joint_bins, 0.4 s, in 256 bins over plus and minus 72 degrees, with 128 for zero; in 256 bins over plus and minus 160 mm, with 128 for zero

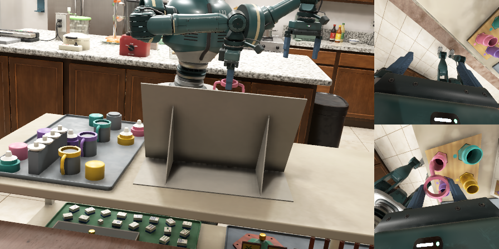R joints 90 17 -83 90 -82 96 10, 430 -10 214, -14 6 -99, 89 -43 -15, 57. L joints -22 127 34 117 123 -81 42, 372 282 310, 0 0 -100, 0 -100 0, 110. Torso joints 446. Base. Camera 1753 -590 494, -91 30 -29, 29 95 8

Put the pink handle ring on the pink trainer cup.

119 120 121 118 119 119 122 108 128 128 128 128 128 128 128 255 128 128 128 128
